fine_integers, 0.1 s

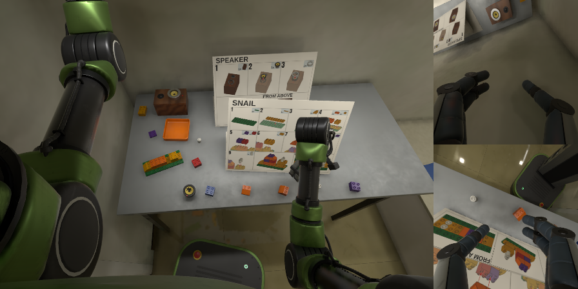R 456 -222 871, -24 -2 -97, -66 73 15, 56, tips 0 -37 145, 12 36 146, -12 36 147. L 736 458 1336, 45 -14 -88, 17 98 -7, 56, tips 0 37 146, 12 -36 147, -12 -36 147. Base. Head 12 59. Camera 101 15 1560, 50 11 -86, 21 -98 0
45650,-22238,87147,10674,-27044,-1069,5575,0,-3699,14544,1152,3593,14650,-1152,3579,14661,73637,45843,133631,2066,26454,-1504,5574,0,3705,14554,1152,-3588,14689,-1151,-3571,14682,0,0,0,2078,10301

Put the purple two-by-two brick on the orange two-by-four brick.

46740,-30961,86191,6853,-28813,-532,5592,0,-3678,14574,1151,3625,14654,-1152,3644,14660,73631,45837,133630,2064,26456,-1503,5569,0,3669,14615,1151,-3644,14691,-1151,-3624,14686,-16,7,2,2068,10301
